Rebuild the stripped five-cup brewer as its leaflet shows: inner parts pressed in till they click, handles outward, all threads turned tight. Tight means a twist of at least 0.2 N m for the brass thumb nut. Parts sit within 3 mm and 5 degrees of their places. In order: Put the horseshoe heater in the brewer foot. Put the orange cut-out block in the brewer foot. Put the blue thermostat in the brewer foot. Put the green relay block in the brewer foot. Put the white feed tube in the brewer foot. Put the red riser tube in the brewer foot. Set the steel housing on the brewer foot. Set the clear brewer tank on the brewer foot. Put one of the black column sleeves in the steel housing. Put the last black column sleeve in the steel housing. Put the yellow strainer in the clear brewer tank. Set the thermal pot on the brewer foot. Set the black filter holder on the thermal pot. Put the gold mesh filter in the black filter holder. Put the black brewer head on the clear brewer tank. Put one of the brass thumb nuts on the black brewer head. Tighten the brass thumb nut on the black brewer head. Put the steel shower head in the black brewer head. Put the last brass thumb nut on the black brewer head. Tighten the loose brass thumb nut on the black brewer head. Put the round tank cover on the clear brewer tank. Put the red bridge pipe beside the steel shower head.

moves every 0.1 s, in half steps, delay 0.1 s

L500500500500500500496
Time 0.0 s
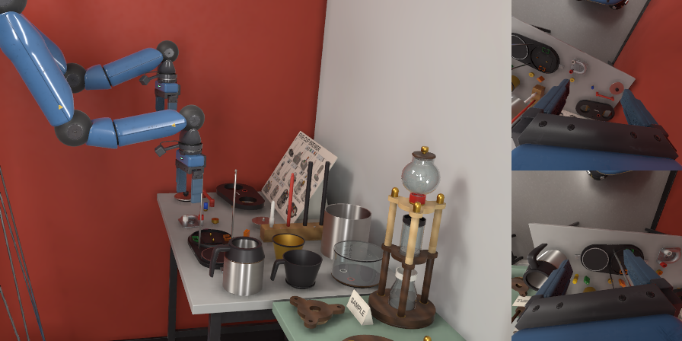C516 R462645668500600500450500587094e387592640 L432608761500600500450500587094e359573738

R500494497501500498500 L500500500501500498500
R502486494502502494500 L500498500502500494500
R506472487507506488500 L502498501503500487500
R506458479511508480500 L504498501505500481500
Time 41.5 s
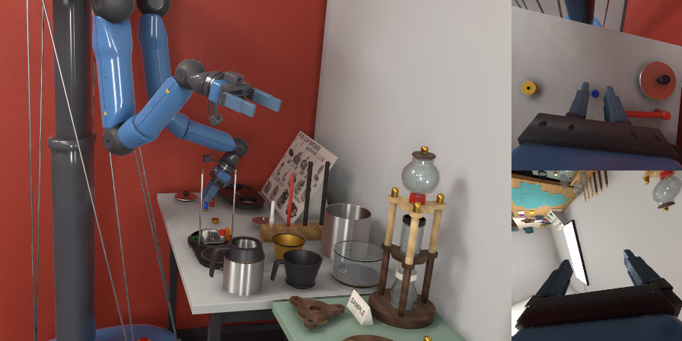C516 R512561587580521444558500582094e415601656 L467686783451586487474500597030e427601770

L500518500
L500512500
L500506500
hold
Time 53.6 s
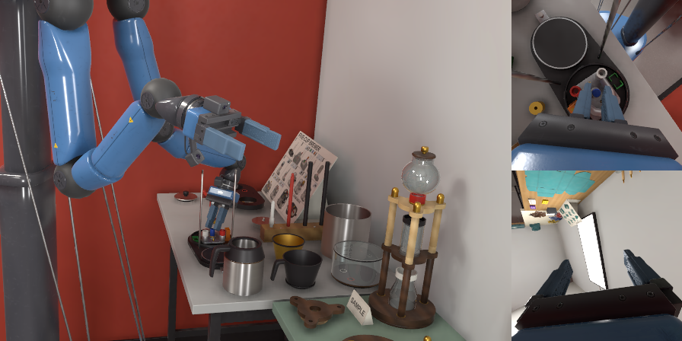C516 R507561494579521443559500581094e411601563 L479684706475587457413500550022e435598689

L536446516504518498521
L552448524505524497500
L563452530508530493500
L571452533509534492500
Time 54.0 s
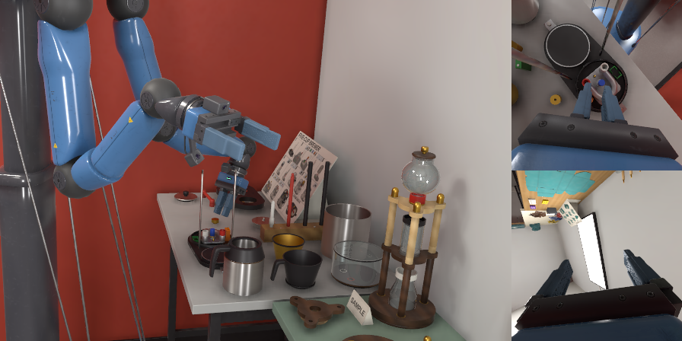C516 R507561494579521443559500581094e411601563 L487671709471589464421499561022e438597690

L571454533508534493500
L569456529506534492500
L565458521506534489500
L554464503506534489500
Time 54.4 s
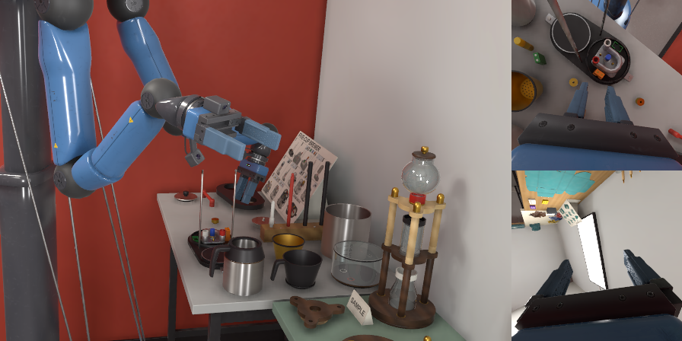C516 R507561494579521443559500581094e411601563 L502661716469592477439499579040e450592693

L542474480506534489500
L526486452506534489500
L515494430504534488500
L508500417503534490500
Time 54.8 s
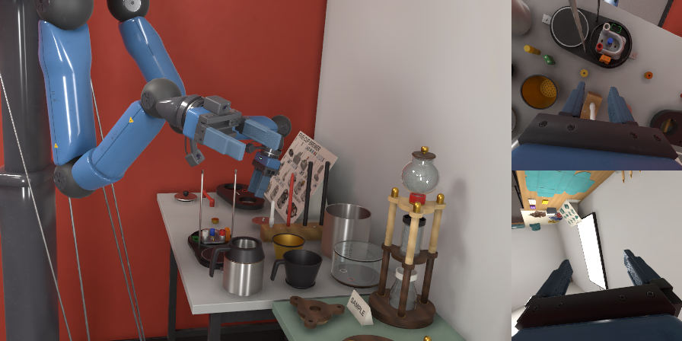C516 R507561494579521443559500581094e411601563 L512655712473596489462499592043e454591690

L506500413503534490500
L507502411502534488500
L508502414500534487500
L508508419499534489500
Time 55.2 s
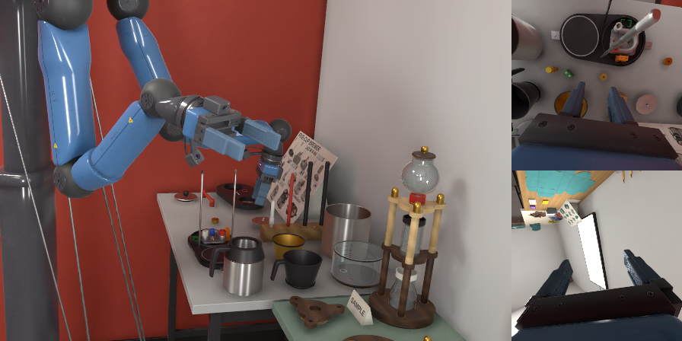C516 R507561494579521443559500581094e411601563 L514655693479598498487499599043e447595681

L508518427499532489500
L507534444499532489500
L504552463496534489500
L502570481496534489500
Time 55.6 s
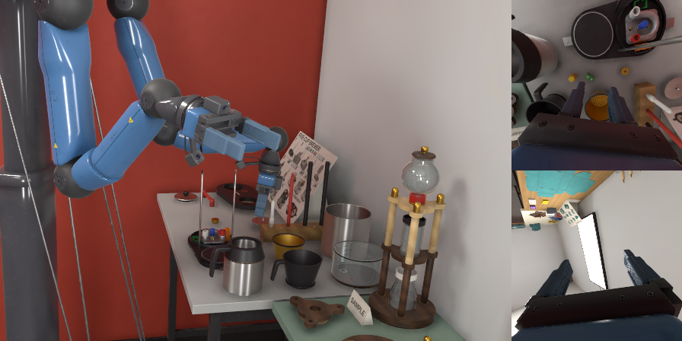C516 R507561494579521443559500581094e411601563 L515659678488599503513499599043e443597675

L502582494496534489500
L503580500496530489500
L502568501496524489500
L502546501498518493500
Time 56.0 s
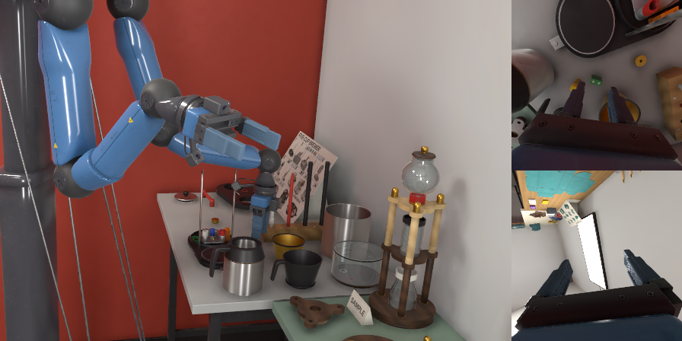C516 R507561494579521443558500581094e411601563 L516676675496600502538500593043e441597675

L500528500498512496500
L500512500
hold
hold
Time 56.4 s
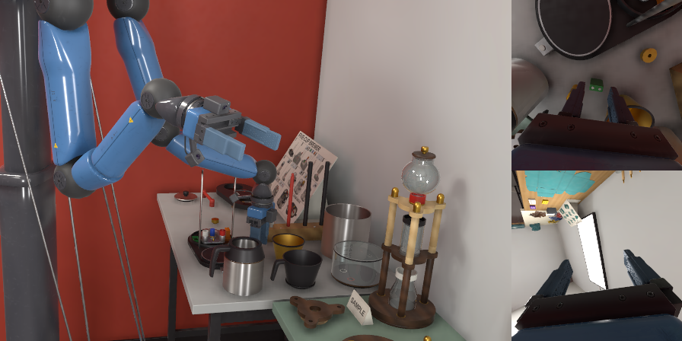C516 R507561494579521443558500581094e411601563 L516683675500600500547500589043e441597675

L500506500500500500500
L500512500
L500522500500502500500
L500530500
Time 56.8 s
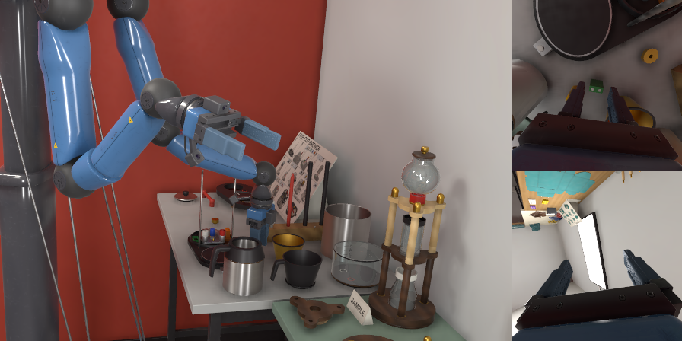C516 R507561494579521443558500581094e411601563 L516685675500600500547500589043e442597675

L500532500500502500500
L500530500
L500524500
L500514500
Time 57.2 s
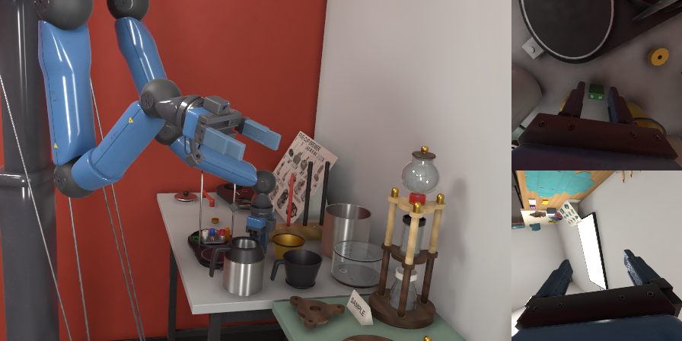C516 R507561494579521443558500581094e411601563 L516691675500600500548500588043e445596675

L500506500
hold
hold
L500498500500500500460
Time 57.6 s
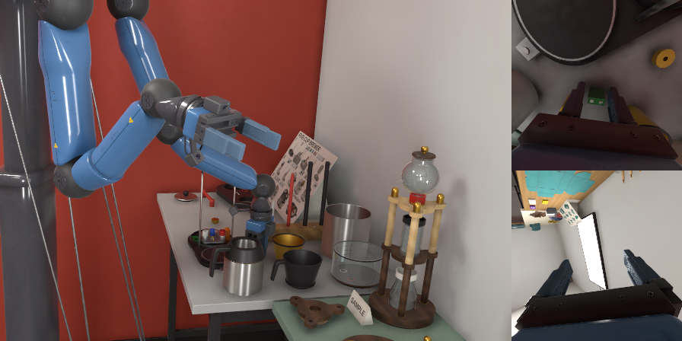C516 R507561494579521443558500581094e411601563 L516694675500600500548500588043e447595675

L500498500500500500460
L500500500500500500460
L500500500500500500465
hold
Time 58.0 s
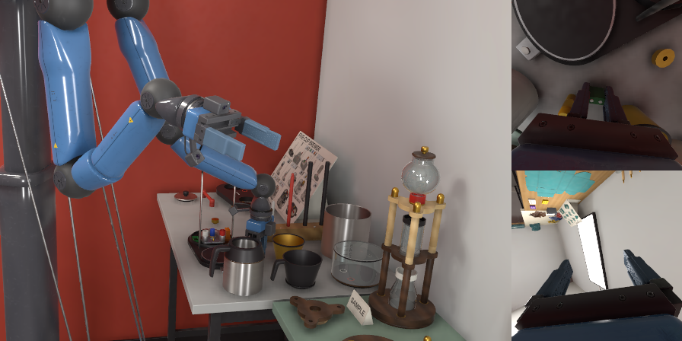C516 R507561494579521443558500581094e411601563 L516694675500600500548500588027e447595675

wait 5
L498490499
L497478497500498500500
L491462492500494500500
L486444486500490500500
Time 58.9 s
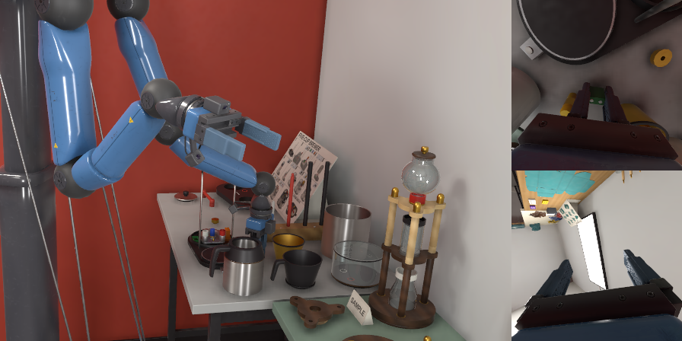C516 R507562494579521443558500581094e411601563 L516691675500600500547500588027e445596675

L481428479500486500500
L476416476500482500500
L474412474500480500500
L474412472499478502500
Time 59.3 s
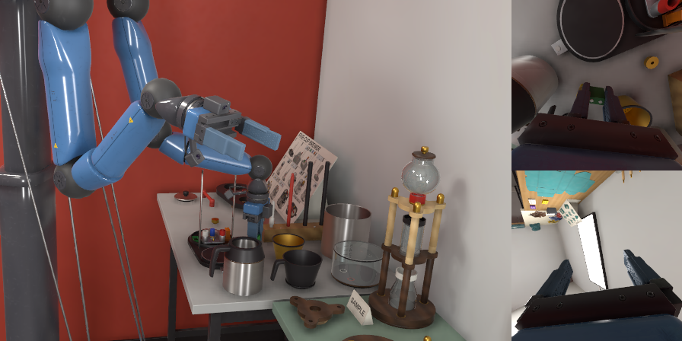C516 R507561494579521443559500581094e411601563 L512676671501600500538499592027e434599674

L473412470499478502500
L474414472499478502500
L477422474500480503500
L479432478502484501500
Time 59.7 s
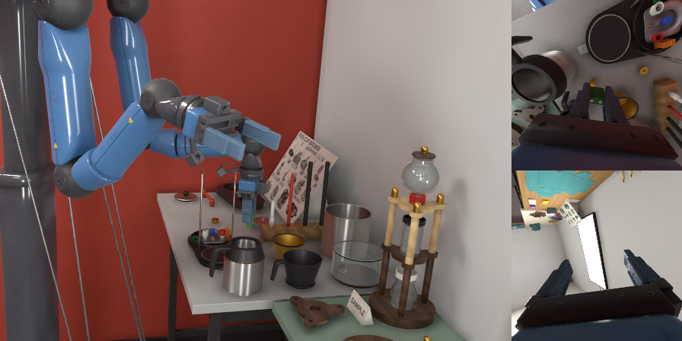C516 R507561494579521443559500581094e411601563 L507659665501600500524500597027e427600674

L484452485500488500500
L492470491
L497486495499498502500
hold
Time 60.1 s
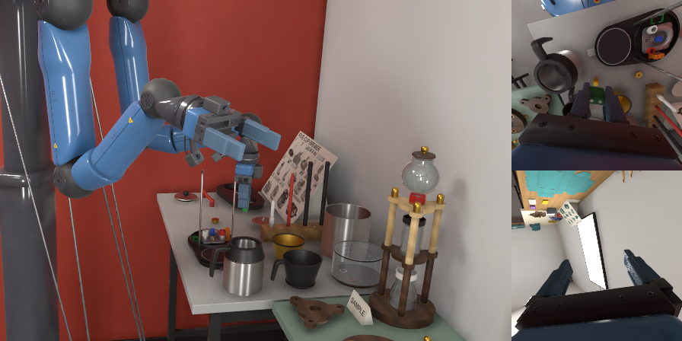C516 R507561494579521443559500581094e411601563 L503646661500600500514500599027e425601674

hold
hold
hold
B501503500
B503513501
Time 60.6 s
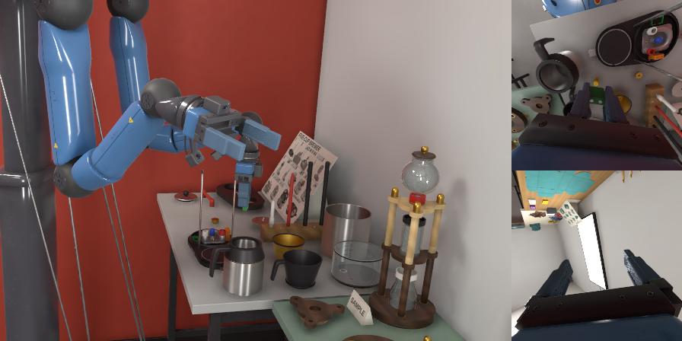C516 R507561494579521443558500581094e411601563 L503645661500600500513500599027e425600674

L500500503 B505526501
B507539501
B510549502
B511556503
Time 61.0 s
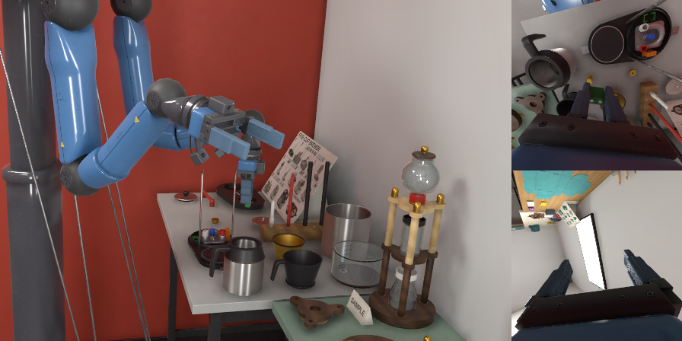C516 R510562501580521443558499581094e414601573 L505645669500600501513499599027e428600683

B512559503
B511558502
B511553502
B509545502
